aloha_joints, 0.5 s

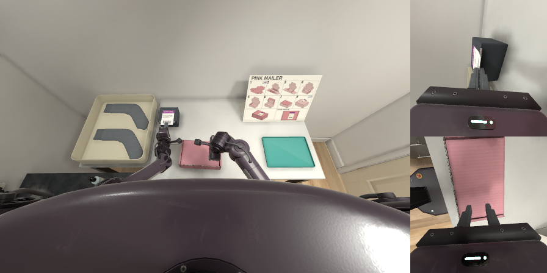R joints -5 8 -27 97 -30 -74 -28, 390 -31 132, 16 15 -98, 99 -7 15, 32. L joints 13 14 -49 41 41 8 -43, 590 238 82, 96 8 -26, -26 0 -97, 1. Torso joints 945. Base. Head 0 63. Camera 116 0 856, 45 0 -89, 0 -100 0
[0.235, 0.236, -0.863, 0.715, 0.713, 0.134, -0.749, 0.01, -0.084, 0.140, -0.477, 1.688, -0.529, -1.295, -0.490, 0.29, 0.945, 0.000, 0.000, 0.000, -0.001, 1.099]

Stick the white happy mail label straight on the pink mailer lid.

[0.237, 0.235, -0.863, 0.709, 0.708, 0.134, -0.748, 0.00, -0.026, -0.011, -0.233, 1.589, -0.688, -1.417, -0.581, 0.00, 0.945, 0.000, 0.000, 0.000, 0.001, 1.098]
